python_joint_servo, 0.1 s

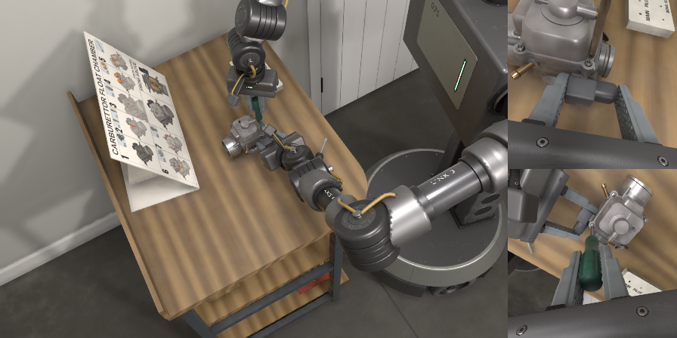R joints 124 7 -128 96 -54 30 -64, 537 -102 976, 0 0 -100, 88 -47 0, 18. L joints 85 17 -118 100 -6 -10 -94, 523 -86 834, 19 -79 -58, -97 -24 0, 50. Torso joints 672. Base. Camera 623 654 1989, -3 -50 -86, -96 26 -12
right.servo_j([2.167, 0.127, -2.227, 1.683, -0.941, 0.525, -1.119])
right.gripper.move(0.018)
left.servo_j([1.491, 0.291, -2.068, 1.738, -0.097, -0.169, -1.644])
left.gripper.move(0.050)
torso.move(0.672)
base.move(0.000, 0.000, 0.000)

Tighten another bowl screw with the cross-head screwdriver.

right.servo_j([2.157, 0.125, -2.230, 1.683, -0.936, 0.516, -1.127])
right.gripper.move(0.008)
left.servo_j([1.490, 0.290, -2.069, 1.738, -0.096, -0.173, -1.647])
left.gripper.move(0.041)
